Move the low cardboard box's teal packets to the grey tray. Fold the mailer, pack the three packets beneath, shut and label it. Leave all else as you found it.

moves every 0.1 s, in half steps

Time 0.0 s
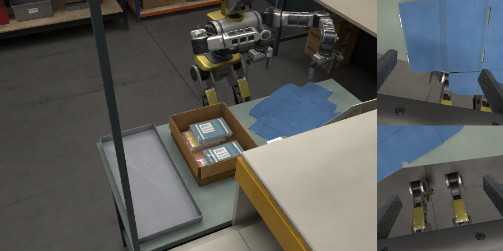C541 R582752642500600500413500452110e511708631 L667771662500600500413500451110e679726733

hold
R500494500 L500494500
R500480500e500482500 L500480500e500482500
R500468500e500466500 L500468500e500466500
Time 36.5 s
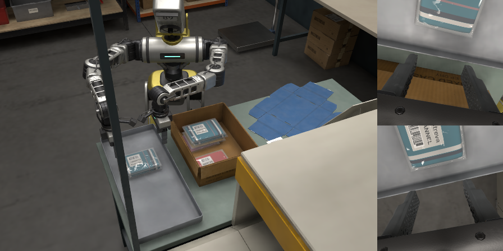C541 R424763518500600499538500408060e396712585 L470762537500600500462500593060e524717582

R573470541499500503500 L578474545e601482499
R585490550499500503500 L592494551503500496500e615494508
R586496552499500503500 L593498553
R586500552499500503500e521484498 L591500554503500496500
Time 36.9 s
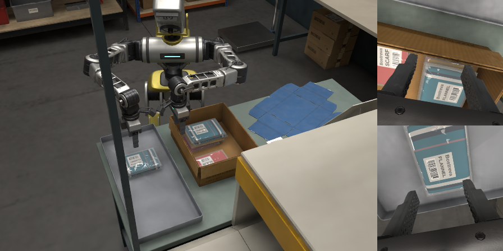C541 R443761529497600499538500408060e398708585 L489760548502600500462501593060e547714584

R588500551499500503500e529482496 L591502554503500496500
R588500551e535488493 L591502554503500496500
R587498550501500502500e542488494 L591500554
R587498550499500503500e546488494 L591500554504500498500
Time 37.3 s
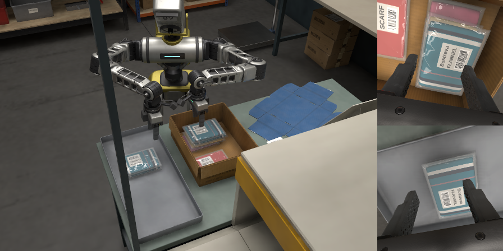C541 R462761540495600498538500408060e405704584 L510760560504600501462501593060e568715591

R588500551499500503500e552488496 L591500554504500495500
R586500552499500503500 L592502551
R586500552 L592504551503500496500
R585506550498500501500 L590508552
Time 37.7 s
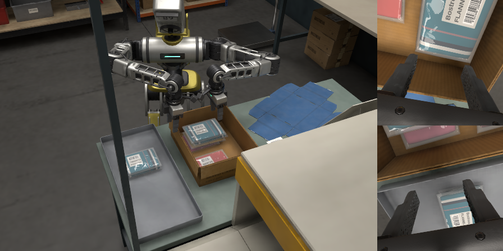C541 R481761552493600497538500408060e418702583 L530761571507600502462500593060e586717604

R579520547499500503500e564500501 L582520550503500496500
R549552529e543516496 L559552535
R517576511e515534490 L532578517
R500558500e501526493 L512556505
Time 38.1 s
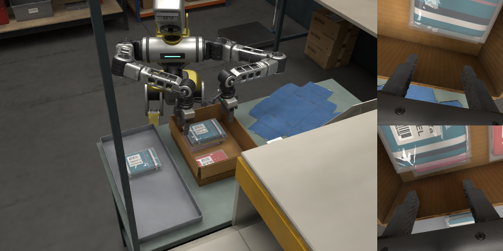C541 R490773557492600497538501407060e427706582 L541773578508600503462500593060e596723617

Re499508498 L503518501
hold
R500500500
hold
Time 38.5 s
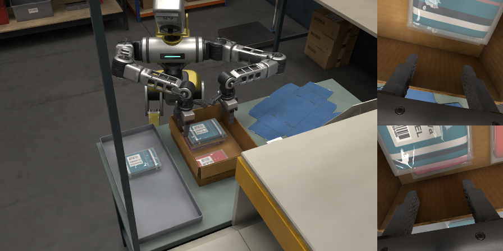C541 R490773557492600497538500408060e427707582 L541773578508600503462500593060e596724617

hold
R496536500 L501536502
R491570500 L503570505
R491570500 L503570505e502518504
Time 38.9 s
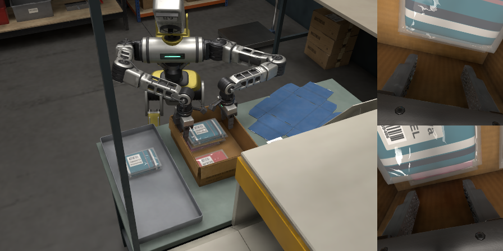C541 R489783557492600497538500408060e427711581 L541783578508600504462500593060e596726617

R494550501499502498500 L499550503
R505526504502502495500 L490526498498500505500
R515510508504500491500 L483510493496500509500
R521500509503500489500 L478500489495502512500
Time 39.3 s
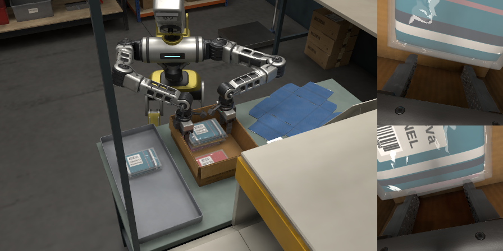C541 R491788558497600499538500407060e426715580 L539788577504600501462500593060e596728617

R521500509503500489500 L477500490495502512500
R520500508506500486500 L477500491494500514500
R516498505509500482500 L483498493493500517500
R515498508506500486500 L486496494494500514500
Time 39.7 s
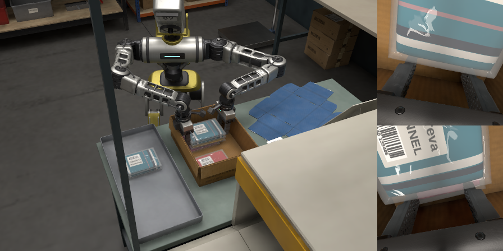C541 R493788559506600503537500407060e423718579 L536788576494600498462500593060e597729619

R515496508
R515490508e505490502 L489490497
R513478507e504482503 L489478497
R513446507e500472504 L490444498
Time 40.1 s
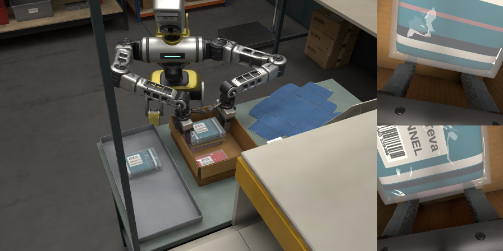C541 R493785559507600503537500407060e422716580 L536785576493600498462500593060e598728620

R513414507e497460508 L490412498
R513398507e501452511 L490398498
R510402506e501456511 L491404496
R510438506 L491440496
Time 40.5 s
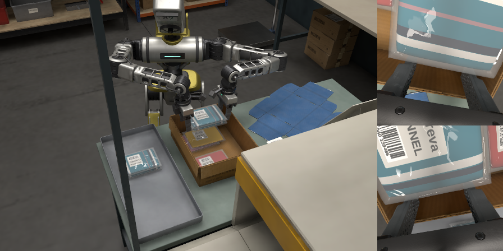C541 R493765559507600502537500407060e422706582 L536765576493600497462500593060e597722620

hold
L492496497
hold
R505498506 L485498497
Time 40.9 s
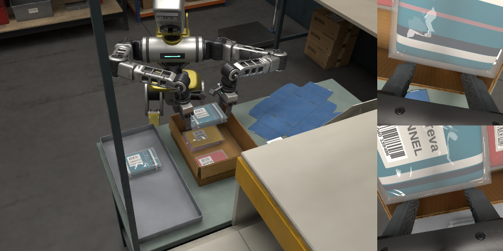C541 R493764559507600503537500407060e422706582 L536764576493600497462500593060e597721619

R470498500 L450498490
R434498494 L413498484
R417500492e420498510 L396498482e442484424
R415500493e420498515 L394498483
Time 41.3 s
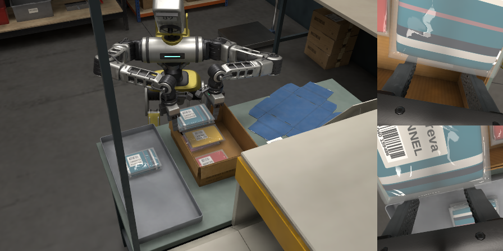C541 R477764556507600502537500407060e409706583 L519764573494600498462500593060e589719608

R415498493e422504518 L397496484
R414498491e425506521 L394496483
R414498491e430504525 L394498483
R414498491 L396498482
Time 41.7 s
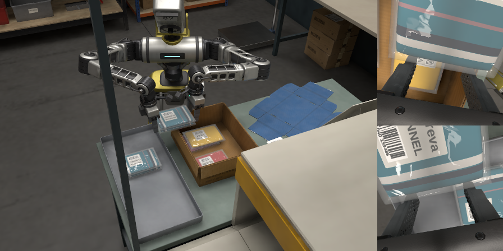C541 R456764553507600502537500407060e392706588 L498764571493600498462500593060e573717594

R414500491 L396498482
R414500491 L396496482
R414498491 L394496483
R414498491e451506535 L394498483
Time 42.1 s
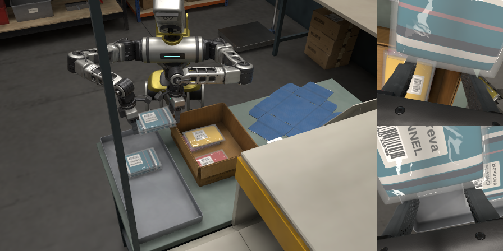C541 R435764550507600502537500407060e378709595 L477764568493600498463500593060e554716585

R414500491e455506535 L396498482
R416500490e460510532 L396498482
R414500491e463510533 L396498482497498504500
R421498492 L401498484
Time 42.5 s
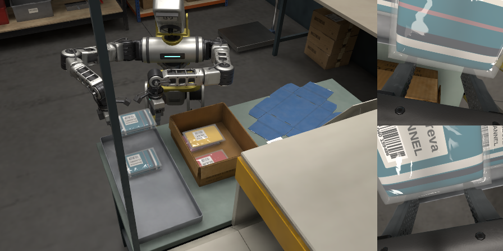C541 R415764547508600502537499407060e368711603 L457764565494600498462499593060e533715582

R455498496 L435496489
R490500503 L472496494
R509498504502498499500
hold
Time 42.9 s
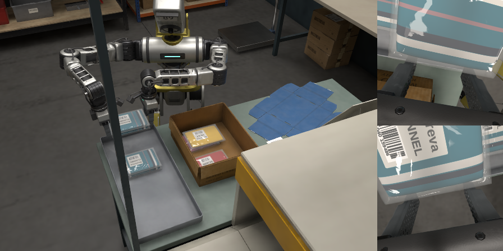C541 R410764547507600502538500407060e366712605 L452764564493600498462499593060e526715582

hold
hold
R509540504 L491538496e496514497
R508582503 L488580495e495532496
R508600503 L488598495
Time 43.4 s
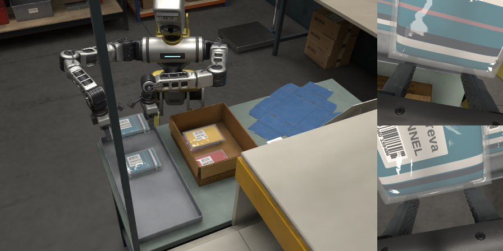C541 R409773546507600502538500407060e366715605 L452773564493600498462499593060e526719582

R509596504 L489594497
R510584506 L490582498
R512570505e503520494 L492568497
R512552505e505512493 L492550497
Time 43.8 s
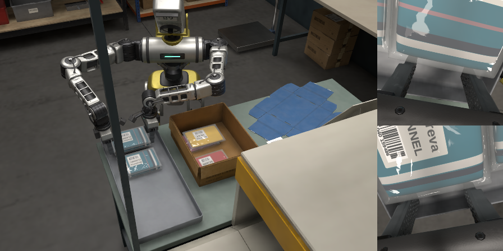C541 R409791546507600503538500407060e366722604 L451791564493600498462499593060e525729581

R512536505 L492534497
R505520502499498503500 L496516497499498498500
R502506499498498505500 L502504499502498495500
R497504499497500508500 L505500502503500492500
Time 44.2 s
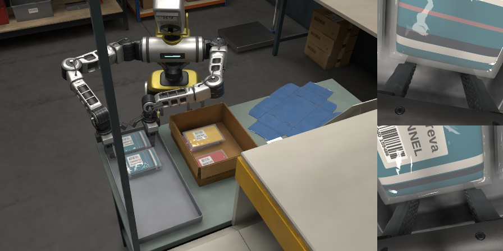C541 R409796546505600502538500408060e367723603 L452796564495600499462499592060e524731582

R492496497496500509500 L508492503503500492500
R492458497 L507456501502500495500
R497412499 L503416501
R500390500e498458510 L501398502e504444500
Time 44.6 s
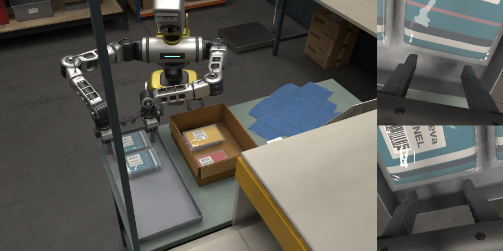C541 R408786546501600500538499408060e366720604 L453786564499600500462500593060e523726582

R501392502e502456508 L503398501e502440504
R510402506500508500500e505462504 L512402498500496500500
R521416509499520498500e505468504 L529410499500492500500
R526444511498544496500 L557438497496474502500
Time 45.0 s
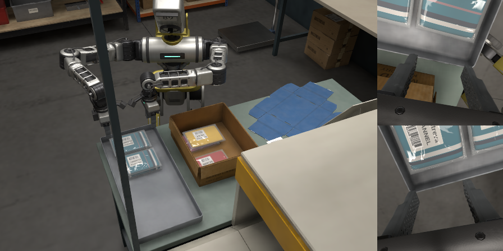C541 R410765547501600499531499405060e366711605 L456765564499600500459500591060e526714582

R527472513496568493500 L583468495493454504500
R532488513495578491500 L598486494491448505500
R532492515495580491460e496490509 L603492494493448504460
R536494517495582491460e497486508 L603496494494450505460
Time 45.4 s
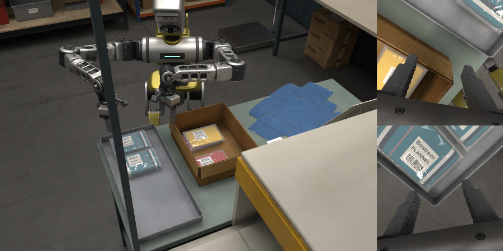C541 R417760550505600494476495403043e366709607 L476760563497600493429503570049e548711584

R537496519495582491460e500488504 L603498494494450505460
R536496517495582491480e502488504 L604498496493450504480
R536496517494582489500e506488499 L602496496493450504500
R537494519494582489500e510484497 L601496495493450504500
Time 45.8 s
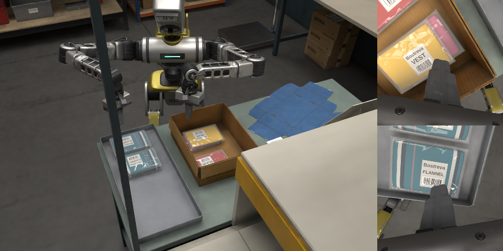C541 R425759554505599486424495436000e366706608 L499759562497599486408503538000e569711593

R537494519495582491500e514480493 L603496494493452504500
R536496517495582491500e516478492 L604496496494452505500
R533496516495576491500 L597496495494454505500
R520498512497548495500 L559498496496472502500
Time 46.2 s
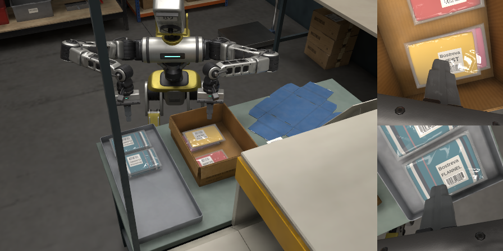C541 R433758558501598480400499491000e370701606 L521758560499598480400499502000e585713605

R506500503 L518500500499490498500
hold
R500500500500500500500
hold
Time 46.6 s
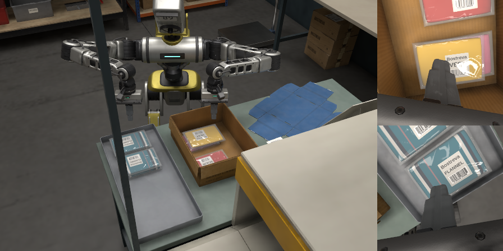C541 R434758559500598479400500498000e371701605 L524758560501598479400500498000e586713606

hold
hold
hold
B498500497
B493500491
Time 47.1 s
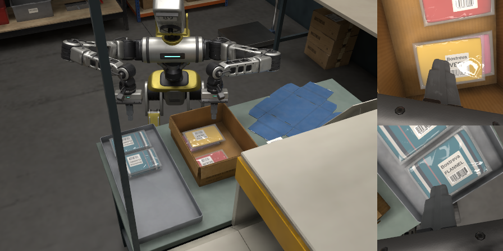C541 R434758559500598479400500498000e370701606 L523758560500598479400500498000e586713606

R498500501 L500498500 B486500483
B479500474
L498498501 B472501465
R498498501 B465502456
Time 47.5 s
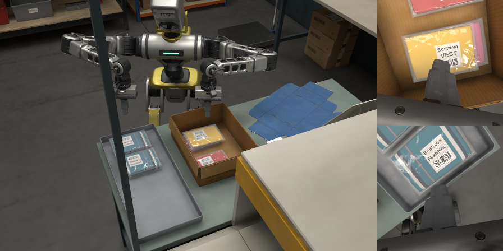C541 R425758571499598479400500506000e366701623 L515758566499598479400500506000e581713607

B458502449
R499498503 B453502442
L498500501 B449503436
B445504431
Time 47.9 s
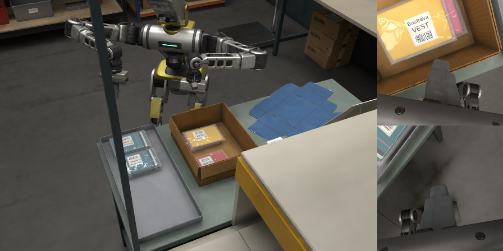C541 R410758602495598480403500523000e361701663 L498758581495598480403500523000e570713609

R500500500 B441504427
B439504423
L501498502500502500500 B437505421
L500500500 B436505420
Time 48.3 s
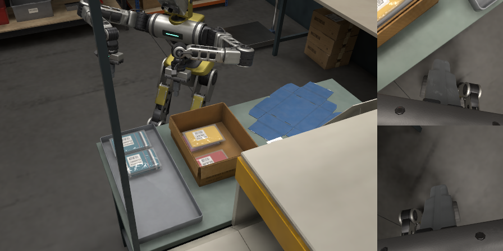C541 R400758646491598481411500545000e366701717 L480758605491598482411500546000e557713616

B436505420
R501500502 B437505421
B439504423
B441504426
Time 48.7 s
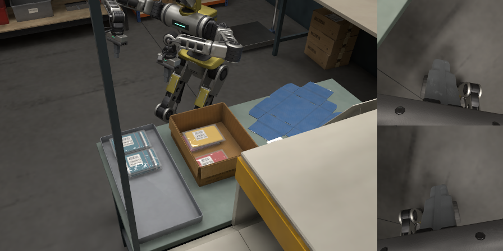C541 R400758693486598484425500566000e384701770 L468758634487598484425500566000e545713626

B444504430
B448503435
B453502442
R499500498 B459502448
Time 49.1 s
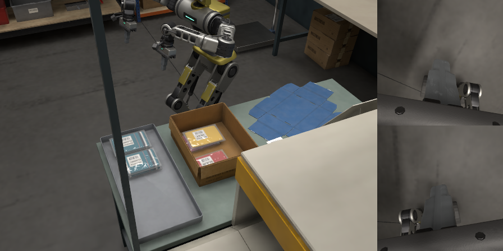C541 R409758732483598487439500579000e409701810 L463758660484598487440500580000e537713636

L501500497 B465502455
B471501463
R499500498 B477500472
R499500498 L500500500 B485500481
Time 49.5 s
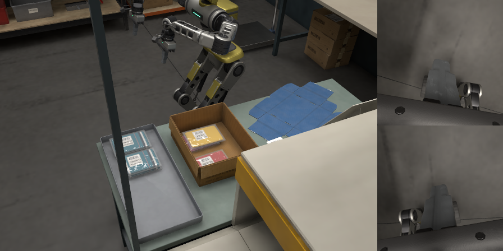C541 R417758752482598489449500586000e427701830 L463758675482598489450500586000e534713643

B492500490
R500502496 L501502497 B496500500
B492500512
L502500499501498502500 B483500525
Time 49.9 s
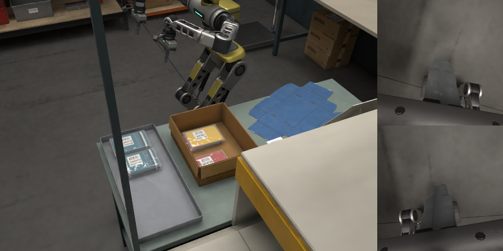C541 R420758754482598489449500586000e430701832 L466758676482598490450500587000e536713644

R502498499 B473499537
B464498547
L502500499 B458498557
B453497565
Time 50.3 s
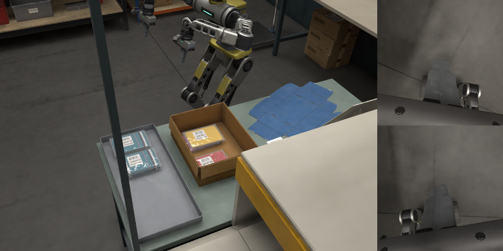C541 R435758746484598487438500578000e434701824 L492758676483598487438500578000e567714654

R502500499 B449497570
B446497573
B446496575
B447496574
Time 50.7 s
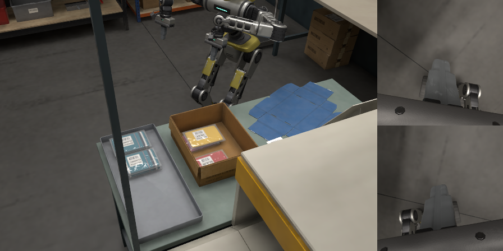C541 R462758738487598484422500562000e443701814 L533758682486598484422499562000e611714678

L500500500 B450496570
B454497564
B459498557
B465499548
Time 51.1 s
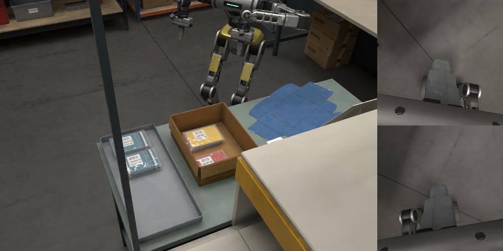C541 R487758737490598482411500546000e453701807 L567758696490598481411499545000e644714707

L497500499 B473499537
B482499526
R497500499 B491500513
R496500500 L497500499 B500500506
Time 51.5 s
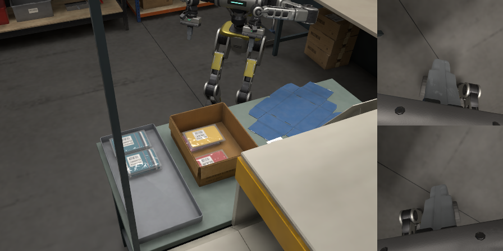C541 R497758738492598481407500538000e457701805 L581758704491598480407499538000e657714721

L497500499 B507500510
R499502498 B513500522
L502502499 B519501533
B524501543
